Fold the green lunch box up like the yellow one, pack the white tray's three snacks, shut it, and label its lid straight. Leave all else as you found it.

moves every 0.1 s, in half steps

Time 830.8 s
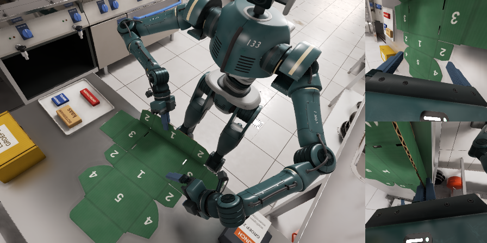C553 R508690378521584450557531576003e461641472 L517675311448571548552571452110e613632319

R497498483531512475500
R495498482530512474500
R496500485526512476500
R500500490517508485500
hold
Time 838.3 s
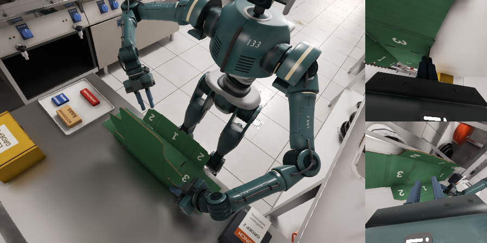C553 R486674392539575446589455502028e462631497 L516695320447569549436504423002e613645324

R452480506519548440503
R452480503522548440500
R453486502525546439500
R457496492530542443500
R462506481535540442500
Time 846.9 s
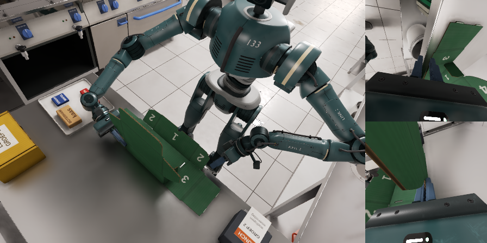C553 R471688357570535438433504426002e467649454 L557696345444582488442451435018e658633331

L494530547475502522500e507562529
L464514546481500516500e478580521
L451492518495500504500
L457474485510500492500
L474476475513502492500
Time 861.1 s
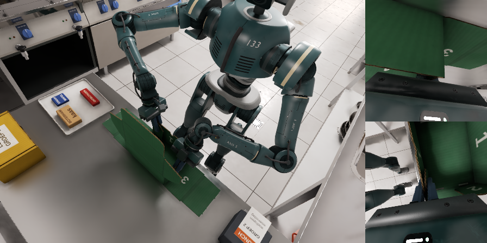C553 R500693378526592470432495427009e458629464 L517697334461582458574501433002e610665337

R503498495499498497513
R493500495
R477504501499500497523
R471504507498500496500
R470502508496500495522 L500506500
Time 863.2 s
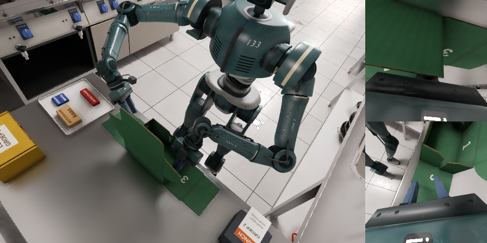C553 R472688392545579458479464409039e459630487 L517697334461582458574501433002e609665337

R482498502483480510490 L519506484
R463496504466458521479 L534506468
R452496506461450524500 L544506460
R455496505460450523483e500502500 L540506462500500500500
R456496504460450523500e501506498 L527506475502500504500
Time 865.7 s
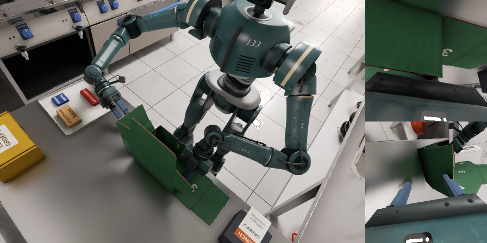C553 R468682381565548441535412468085e462641482 L525697326461582458574501433002e619662334

R543476462
R548478455e495494479
R551482455498500499487
R548484455
R545486458500500500473
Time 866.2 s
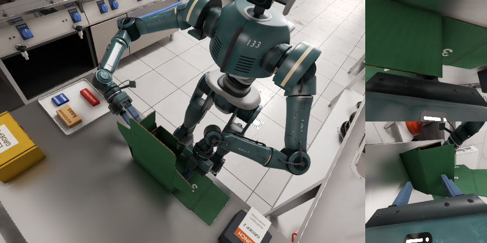C553 R481677370565547440535412469070e461641476 L525697326462582458574500433002e619662334

R545484458
R540484462
R526488476
hold
hold
hold
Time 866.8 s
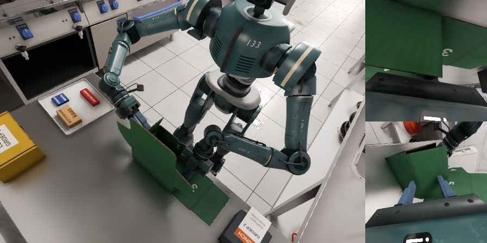C553 R488674364565547440535412469056e461641471 L525697326461582458574501433002e619662334

R501512484495500514517
R503526471494500527531
R507530466493502534500e496488478
R504526469495504535514e494480481
R503520478501504534500
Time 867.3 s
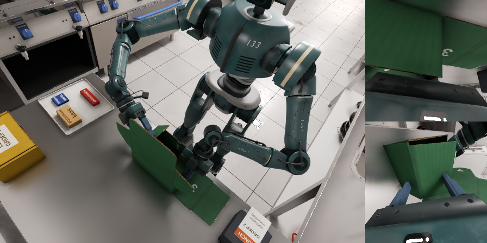C553 R489679358552558437554421472086e461639467 L525697326462582457575500434002e619662334

R503516485506506533495
R504516491511508534500
R505516493512510532500
R506516495513510533500
R505516496515512532494
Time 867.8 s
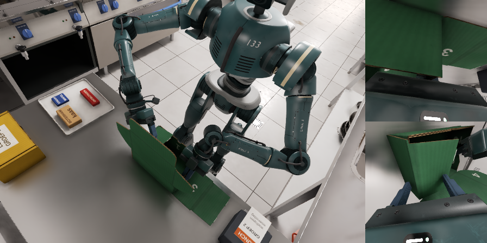C553 R490683355527575440573443462081e459631461 L525697326462582457575500434002e619662334

R506518499517512531500
R504520501520512528494e506478453
R503520502521514526500
R505522503522514525490
R501524506525514524500
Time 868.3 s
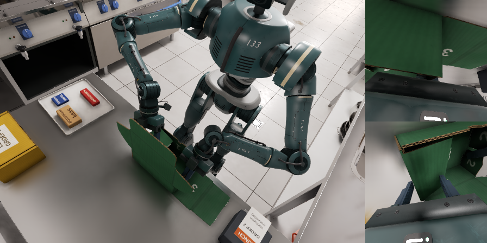C553 R490687356498588453579473445062e461626449 L525697326462582458574500433002e619662334

R503526507526514523484
R500530510525512520500
R501538513524510514490
R500544510525506503500
R497548508527504492492
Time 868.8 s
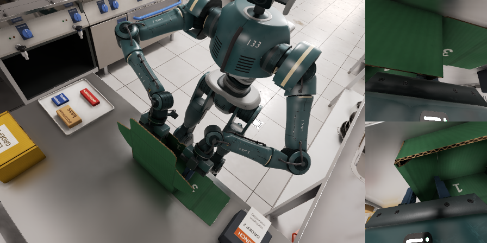C553 R489694358478594474575499434043e466625436 L525697326462582458574500433002e619662334

R491540506523502487500
R496534502516500487495
R493520503508500491500
R494514505503500495490
R489510509503502499490
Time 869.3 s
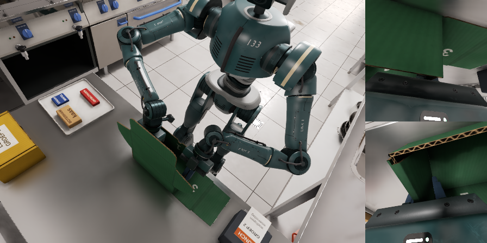C553 R488699359486598486575501433029e467628434 L525697326462582457575500433002e619662334

R485510514503502499490
R487508513503500502490
R489508509505500503490e499490497
R491508506505500503490e501492496
R492508504503500502491
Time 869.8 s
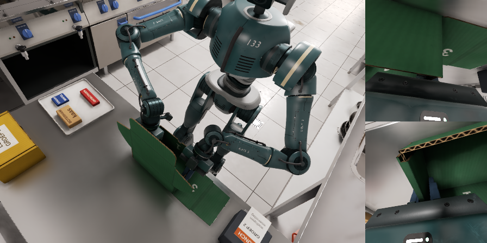C553 R486699361487598485574500433015e466626436 L525697326462582457575500433002e619662334

R496508502503500502493
R497506501502500501495
R498506499503500499495
hold
hold
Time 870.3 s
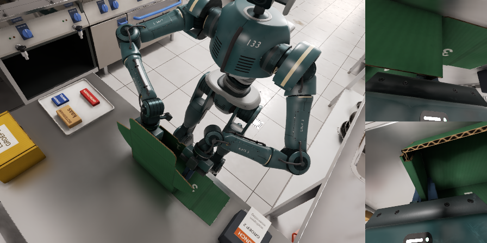C553 R486699361486598486575502433009e466626436 L525697326462582457575500433002e619662334

R497508498492502509508
R493510495483502518500
R493518493477502523500
R495526494481502521500
R497530498488502514500
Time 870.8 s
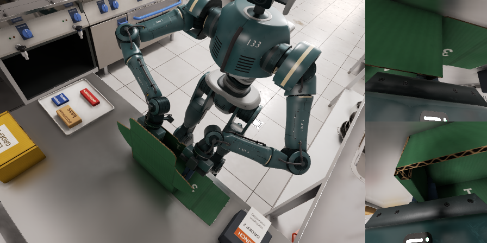C553 R484700359473592473574502433010e466627438 L525697326462582458574500433002e619662334

R501536503
R502536504
hold
hold
R502538504499502504510
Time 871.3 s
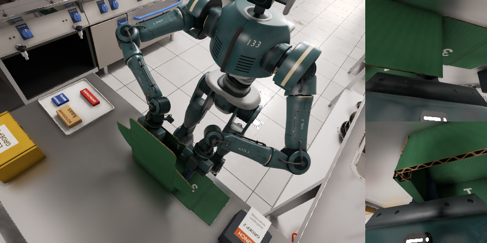C553 R484700359472592472574502433009e466627438 L525697326462582458574500433002e619662334

R502540504499502504509
R502544504
R502546504
R502548504
R501544503
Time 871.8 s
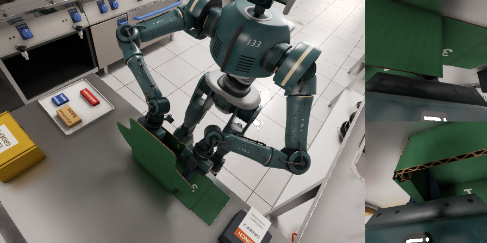C553 R484700359473593473574502433018e466628438 L525697326462582458574500433002e619662334

R501528503
R501512503497502508500
R502500501494500505500e497496505
R503492499491498503482e494490508
R500492500e495496511
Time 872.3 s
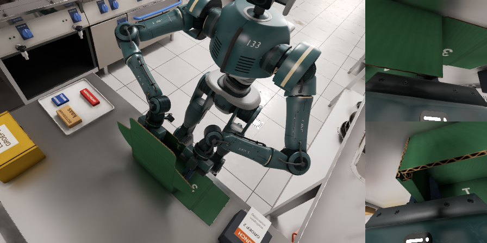C553 R485699360473592471575500434013e465627438 L525697326461582458574500433002e619662334

Re497502508
R499498497497500501500
hold
hold
L502506501
hold
hold
R502498497
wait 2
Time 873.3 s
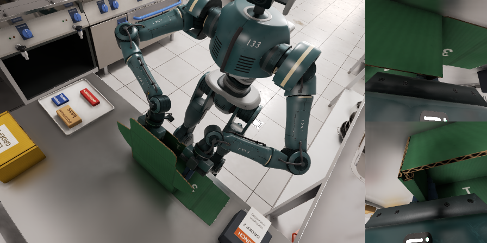C553 R484698359472591471575501433009e465627439 L525697326461582457575501433002e619662334

L502506501498500499520
hold
R503500499
hold
L502500504500500500500
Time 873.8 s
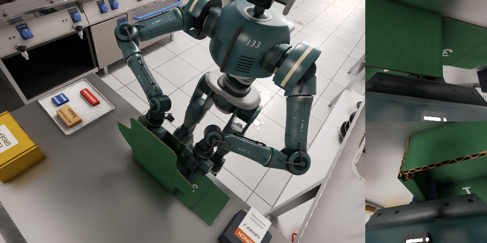C553 R484698359472591470575501434009e465627439 L525697326462582457574500433022e619662334

L515470520
L529436535500500500503
L538418540
L539422534503500499500
L541438514513504502497e532470481
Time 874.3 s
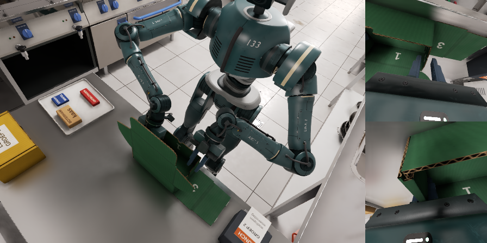C553 R484698359473591469575500434009e465627439 L534680334461583459574502433025e621659332

R495500504 L546458490527510504491
R475500522 L550480462541514504500
R453500543e475488553 L554496442550516505494
R440500556e473482564 L555500434553518507500
R440500556e476488571 L547502438555518509497
